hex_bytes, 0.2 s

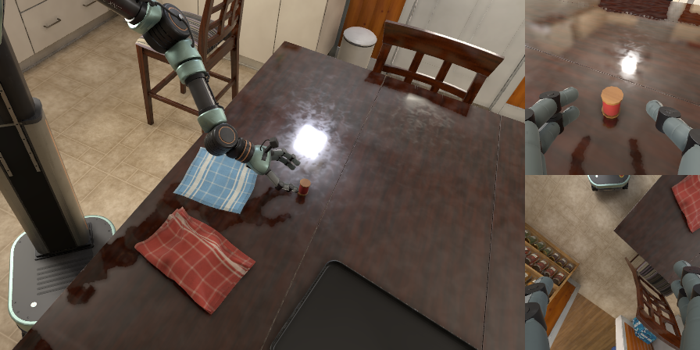R -428 363 235, 0 100 0, 94 0 34, 126, tips 0 -75 146, 12 74 147, -12 74 147. L 177 833 743, 88 47 -3, -4 0 -100, 73, tips 0 46 146, 12 -44 146, -12 -45 147. Camera 1812, 8 75 66, 99 -11 0

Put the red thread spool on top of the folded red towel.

8008008008008008000008008008008008008008008008007817F990B8008008008678007EC80180082B800800833800
